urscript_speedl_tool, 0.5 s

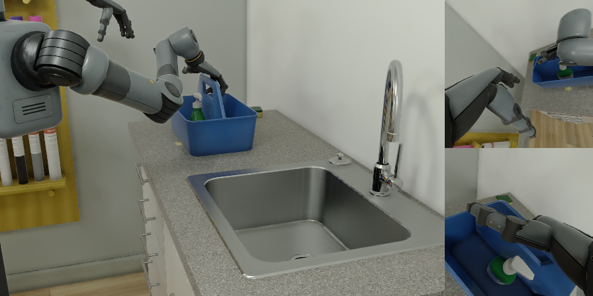R -65 390 1684, -11 99 8, 83 5 55, 36, tips 118 22 60, 25 60 106, 6 88 117, -16 80 114. L -347 186 1667, 0 100 0, -64 0 -77, 96, tips 17 13 122, 29 -106 123, 6 -107 125, -18 -107 121. Camera 716, 0 32 95, 100 1 0

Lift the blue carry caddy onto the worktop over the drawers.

speedl(in_tool([0.004, 0.020, -0.019, 0.00, 0.00, 0.00]), a=5) # right
rq_move(148) # right
set_thumb([0.000, 0.000, 0.000]) # right
set_index([0.000, 0.006, 0.010]) # right
set_middle([0.000, 0.009, 0.006]) # right
set_ring([-0.001, 0.010, 0.007]) # right
speedl(in_tool([0.000, 0.000, 0.000, 0.00, 0.00, 0.00]), a=5) # left
rq_move(0) # left
set_thumb([0.000, 0.000, 0.000]) # left
set_index([0.000, 0.000, 0.000]) # left
set_middle([0.000, 0.000, 0.000]) # left
set_ring([0.000, 0.000, 0.000]) # left
